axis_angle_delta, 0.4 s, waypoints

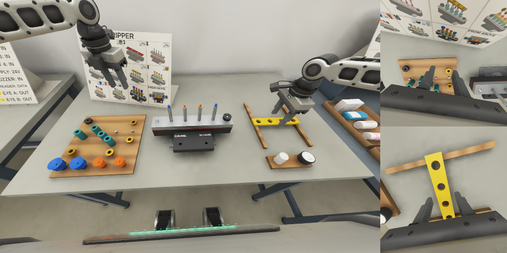R 447 -387 38, 0 0 -100, 100 0 0, 54. L 539 237 152, 0 0 -100, -27 -96 0, 41. Base. Head -3 52. Camera 115 -4 426, 61 -3 -79, -5 -100 0

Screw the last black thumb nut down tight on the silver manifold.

left position: -3.7 13.7 -5.4; rotation: 0.03 0.02 1.00 11.7
base: 0.0 0.0 0.0
head: 0.0 -0.1
